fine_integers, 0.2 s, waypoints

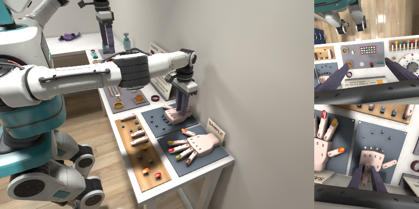R 609 -206 49, 0 0 -100, -2 100 0, 28. L 403 179 269, 0 0 -100, 0 100 0, 128. Base. Camera 214 -725 556, 37 72 -59, 89 -46 0
60924,-20609,4885,363,-31412,17,2800,40264,17863,26915,9,-31415,12,12800,0,0,0

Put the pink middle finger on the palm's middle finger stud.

60923,-20605,4902,362,-31415,11,0,40263,17860,26916,9,-31415,10,12800,-4,2,0
